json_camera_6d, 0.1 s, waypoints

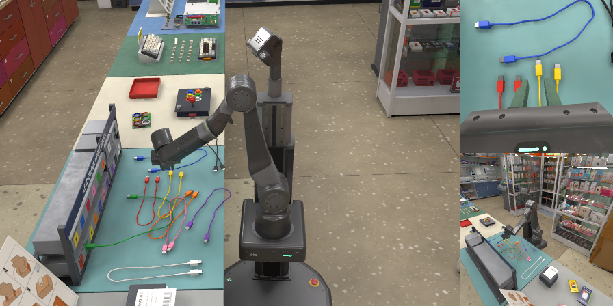R -252 59 2056, -2 46 89, 100 -7 6, 28. Base. Camera 1228, -3 -84 -54
{"arm": {"position": [-0.252, 0.059, 2.056], "rotation": [-0.090, -0.885, 0.457, 0.996, -0.070, 0.059], "gripper": 0.028}, "base": [0.000, 0.000, 0.000]}

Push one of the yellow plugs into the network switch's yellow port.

{"arm": {"position": [-0.247, 0.057, 2.072], "rotation": [-0.060, -0.890, 0.452, 0.998, -0.053, 0.029], "gripper": 0.028}, "base": [0.000, 0.000, 0.000]}
